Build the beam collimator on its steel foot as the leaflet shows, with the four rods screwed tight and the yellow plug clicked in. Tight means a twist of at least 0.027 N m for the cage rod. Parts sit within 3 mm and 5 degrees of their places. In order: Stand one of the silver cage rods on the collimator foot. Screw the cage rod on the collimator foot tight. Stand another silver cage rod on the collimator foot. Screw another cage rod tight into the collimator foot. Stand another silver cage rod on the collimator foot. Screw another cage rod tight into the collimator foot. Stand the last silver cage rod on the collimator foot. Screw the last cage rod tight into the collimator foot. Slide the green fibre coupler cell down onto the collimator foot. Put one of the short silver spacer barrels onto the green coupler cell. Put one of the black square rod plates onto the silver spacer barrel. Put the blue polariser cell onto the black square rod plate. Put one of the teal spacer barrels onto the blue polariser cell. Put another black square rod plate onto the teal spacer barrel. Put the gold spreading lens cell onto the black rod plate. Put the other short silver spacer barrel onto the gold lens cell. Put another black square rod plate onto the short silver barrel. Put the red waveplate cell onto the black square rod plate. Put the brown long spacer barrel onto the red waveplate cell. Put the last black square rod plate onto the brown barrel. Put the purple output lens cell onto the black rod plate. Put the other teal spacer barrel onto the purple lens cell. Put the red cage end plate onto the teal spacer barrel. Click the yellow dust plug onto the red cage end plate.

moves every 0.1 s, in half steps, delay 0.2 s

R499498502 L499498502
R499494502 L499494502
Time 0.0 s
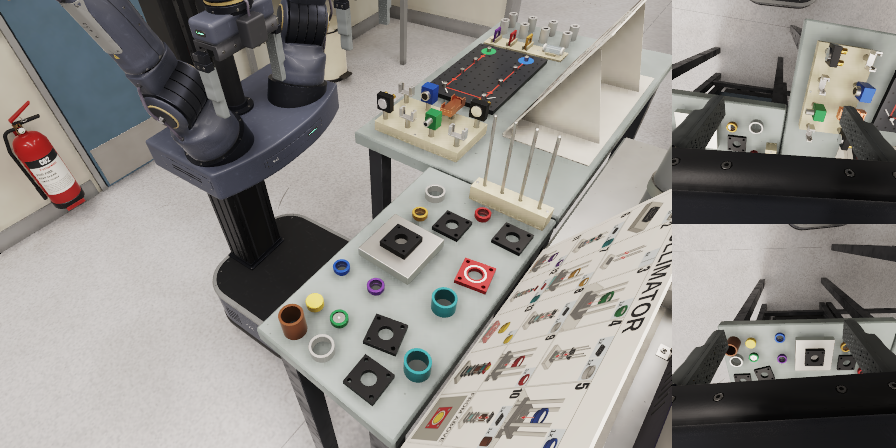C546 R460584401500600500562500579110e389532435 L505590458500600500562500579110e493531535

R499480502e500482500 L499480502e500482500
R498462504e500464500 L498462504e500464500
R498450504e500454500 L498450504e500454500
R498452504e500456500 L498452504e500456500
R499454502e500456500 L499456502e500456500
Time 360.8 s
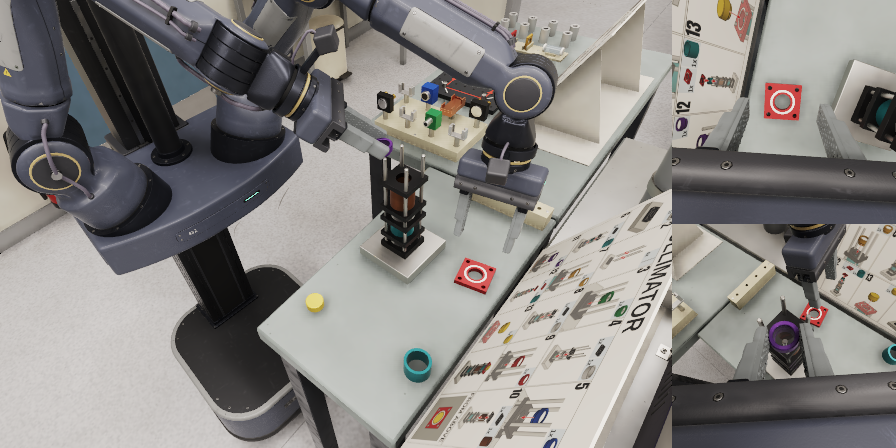C546 R509597381577564501502500400029e400518405 L543631362486597478415500552064e490544413

R517506501
R506508502
hold
R496500498
hold
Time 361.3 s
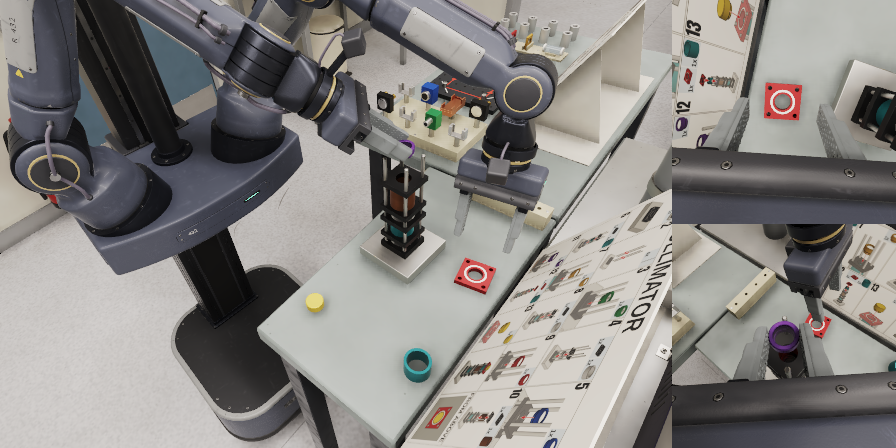C546 R516599381577564501502500400029e408521406 L543631362486597478415500552064e490544413

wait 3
R497500501
R497504501
R497506501
R497506501
R497506501
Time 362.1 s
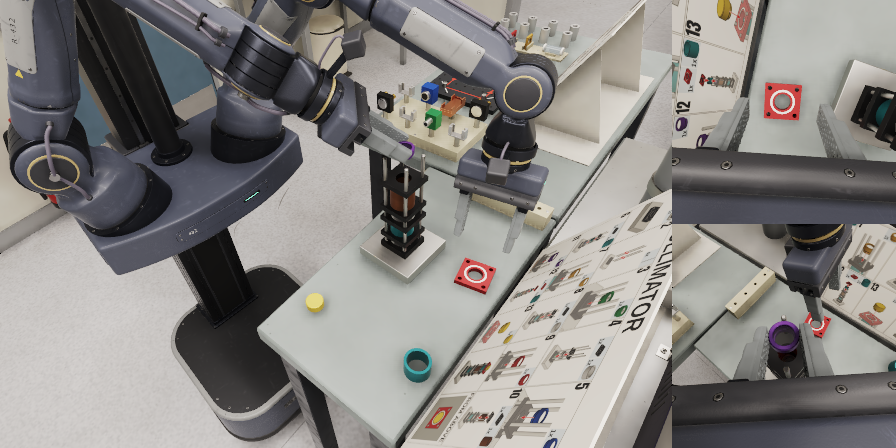C546 R516599381577564501501500400029e408521405 L543631362486597478415500552064e490544413

R496508500
R496508500
R498506499
R498506499
R497506501
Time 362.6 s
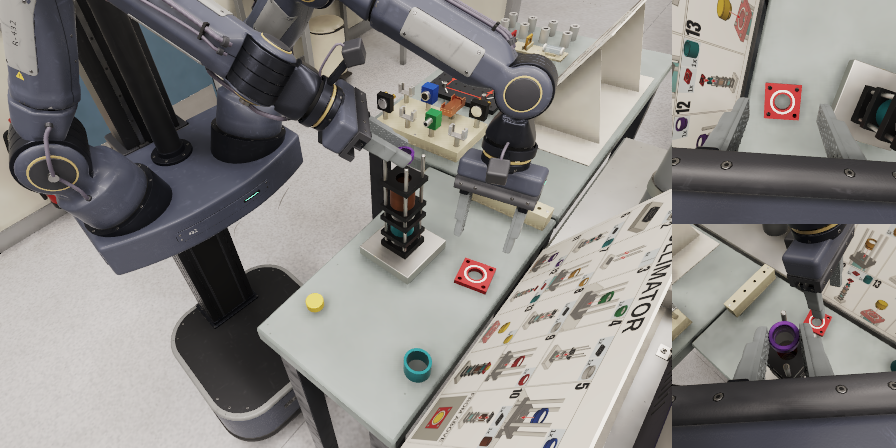C546 R516602381577564501502500400029e409521404 L543631362486597478415500552064e490544413

R497506501
R497504501
hold
hold
hold
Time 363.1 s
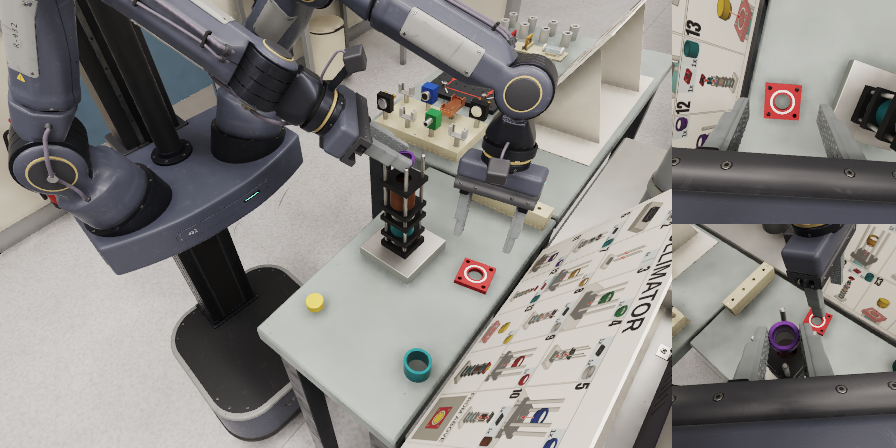C546 R516603381577564501502500400029e409522402 L543631362486597478415500552064e490544413

R496506500
R496514500
R497520501
R497520501
R497514501
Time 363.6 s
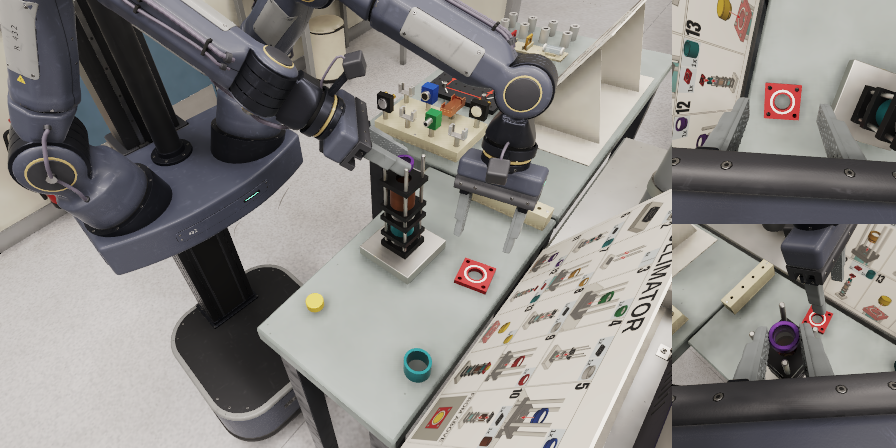C546 R516606381577564501501500400029e410522401 L543631362486597478415500552064e490544413

R496508500
R497504501
hold
hold
hold
